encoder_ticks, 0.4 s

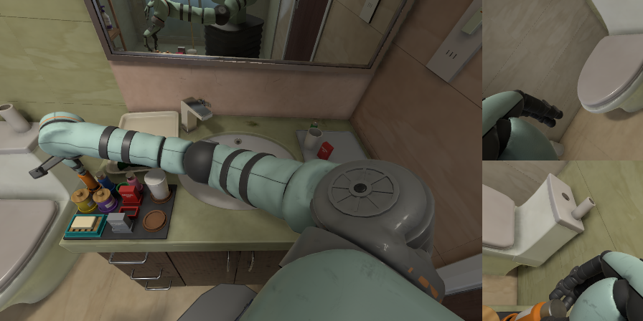R joints 66 13 -38 58 48 -82 62, 653 -33 115, -1 1 -100, 100 9 -1, 16, tips 13 24 104, 18 53 105, 3 53 104. L joints 120 77 -147 136 -164 69 -67, 399 329 137, 0 0 -100, -87 -50 0, 81, tips 13 10 103, 18 -89 104, 3 -90 105. Torso joints 274. Base. Head -46 45. Camera 98 -57 600, 42 -51 -75, -72 -69 7
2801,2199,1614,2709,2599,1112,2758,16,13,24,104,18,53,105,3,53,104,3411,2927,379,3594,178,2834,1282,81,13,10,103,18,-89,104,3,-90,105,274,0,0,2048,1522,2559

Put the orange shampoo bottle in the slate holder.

2796,2197,1613,2693,2598,1132,2746,1,14,34,102,18,46,103,4,50,103,3411,2927,379,3594,178,2834,1282,81,13,10,103,18,-89,104,3,-90,105,274,0,0,2048,1523,2559
